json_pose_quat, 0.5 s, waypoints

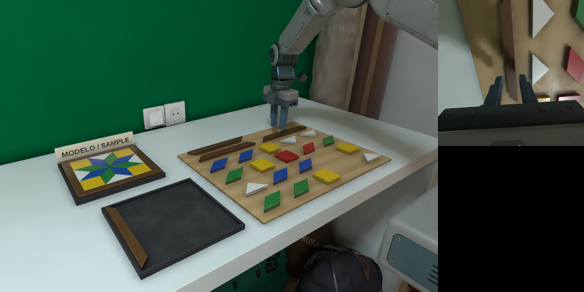R 687 -89 54, -1 -1 -100, -100 -1 1, 29. Base. Camera 14 617 418, 74 -52 -42, -57 -82 0
{"arm": {"position": [0.687, -0.089, 0.054], "rotation": [0.005, 0.709, -0.705, 0.000], "gripper": 0.029}, "base": [0.000, 0.000, 0.000]}

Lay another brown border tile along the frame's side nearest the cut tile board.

{"arm": {"position": [0.687, -0.088, 0.028], "rotation": [0.004, 0.709, -0.705, 0.001], "gripper": 0.024}}
